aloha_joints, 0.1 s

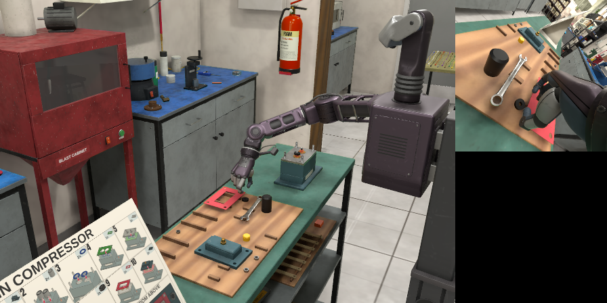R joints 77 23 -102 65 122 -51 -70, 534 -17 45, 0 -1 -100, -9 100 -1, 21, tips 13 16 91, 13 63 92, 6 37 62, -8 33 55, -18 33 50. Torso joints 735. Base. Camera -214 1130 775, 54 -75 -39, -81 -58 0
[1.346, 0.404, -1.772, 1.129, 2.137, -0.899, -1.227, 0.26, 0.013, 0.016, 0.091, 0.013, 0.063, 0.092, 0.006, 0.037, 0.062, -0.008, 0.033, 0.055, -0.018, 0.033, 0.050, 0.735, 0.000, 0.000, 0.000]

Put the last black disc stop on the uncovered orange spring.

[1.293, 0.379, -1.757, 1.065, 2.131, -0.895, -1.276, 0.26, 0.013, 0.016, 0.091, 0.013, 0.063, 0.092, 0.006, 0.037, 0.062, -0.008, 0.034, 0.055, -0.017, 0.033, 0.050, 0.735, 0.000, 0.000, 0.000]
